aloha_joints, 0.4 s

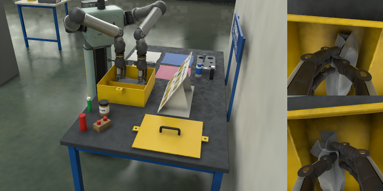R joints 115 11 -118 112 -60 15 50, 441 -26 77, -1 -1 -100, -75 66 0, 0, tips 0 -5 144, 23 1 145, 0 12 148, -23 16 146. L joints 115 16 -126 97 -58 20 -52, 543 91 76, 1 0 -100, 75 -66 1, 0, tips 0 5 145, 23 0 145, 0 -12 149, -23 -5 145. Torso joints 666. Base. Camera 2058 -696 912, -77 41 -49, 46 89 1
[2.015, 0.275, -2.207, 1.700, -1.014, 0.350, -0.902, 0.00, 0.000, 0.005, 0.145, 0.023, 0.000, 0.145, 0.000, -0.012, 0.149, -0.023, -0.005, 0.145, 2.014, 0.192, -2.068, 1.955, -1.050, 0.263, 0.865, 0.00, 0.000, -0.005, 0.144, 0.023, 0.001, 0.145, 0.000, 0.012, 0.148, -0.023, 0.016, 0.146, 0.666, 0.000, 0.000, 0.000]

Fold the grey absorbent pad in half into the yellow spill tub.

[1.994, 0.311, -2.219, 1.758, -0.998, 0.295, -0.889, 0.00, 0.000, -0.003, 0.142, 0.023, 0.001, 0.145, 0.000, -0.002, 0.145, -0.023, -0.005, 0.146, 1.973, 0.157, -2.065, 1.966, -1.041, 0.216, 0.909, 0.00, 0.000, 0.002, 0.141, 0.023, 0.001, 0.145, 0.000, 0.004, 0.145, -0.023, 0.016, 0.145, 0.666, 0.000, 0.000, 0.000]
